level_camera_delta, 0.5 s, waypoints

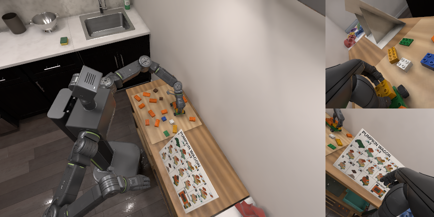R -104 916 169, 0 100 0, 94 0 33, 81, tips 13 -10 103, 18 89 104, 3 90 105, -11 90 102, -24 88 86. L 148 1167 759, -1 100 -3, -29 2 96, 26, tips 12 -19 104, 20 -58 106, 5 -58 105, -8 -35 47, -18 -35 42. Base. Camera 2068, 2 83 55, 100 -2 0

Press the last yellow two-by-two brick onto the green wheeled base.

R500500500t500500500 L500518500500500500485t502480494i499512497m500509497r500500500l500500500 B500501499
